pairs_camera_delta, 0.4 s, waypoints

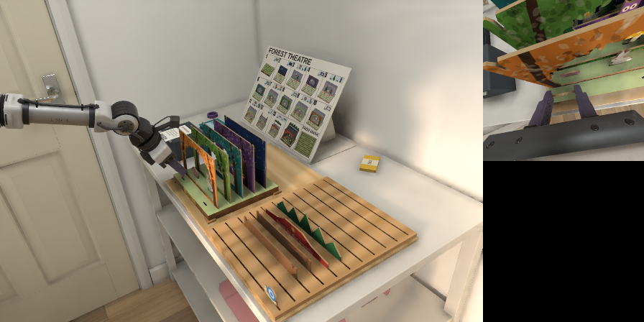R -177 16 1037, 46 53 71, 51 50 -70, 38. Base. Camera 591, -9 -86 -50

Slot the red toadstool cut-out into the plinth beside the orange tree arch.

position x=+2 y=+4 z=+2 grip=-38 | base forward=+0 left=-1 turn_left=+0.0
